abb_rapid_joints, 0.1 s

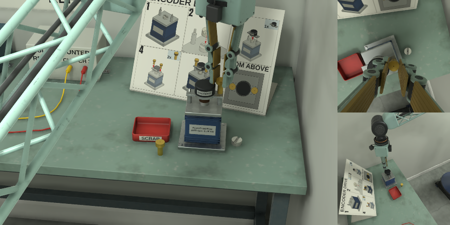R joints 15 69 42 0 69 -168, 1071 -288 198, 0 0 -100, -47 -88 0, 22. Torso joints 250. Base. Camera -159 -307 909, 82 10 -56, 12 -99 0
MoveAbsJ [15.4,69.5,41.7,-0.1,68.6,-167.7], vmax, fine, tool0;
g_MoveTo 22.2;
Set_torso [249.7];
Set_base [0.0,0.0,0.0];

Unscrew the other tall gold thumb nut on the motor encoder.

MoveAbsJ [15.5,69.5,41.6,-0.1,68.7,-165.7], vmax, fine, tool0;
g_MoveTo 32.5;
Set_base [0.0,0.1,0.0];
